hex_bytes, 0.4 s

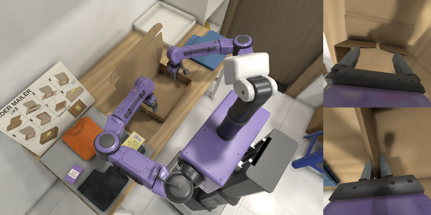R 68 1068 768, 3 100 4, -57 5 -82, 21. L -90 1028 536, 0 100 0, -81 -1 59, 94. Base. Camera 1867, -1 89 46, 100 1 0

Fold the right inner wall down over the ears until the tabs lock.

80980C7F89317FF801D3C7FF7F9860800800800000800800800
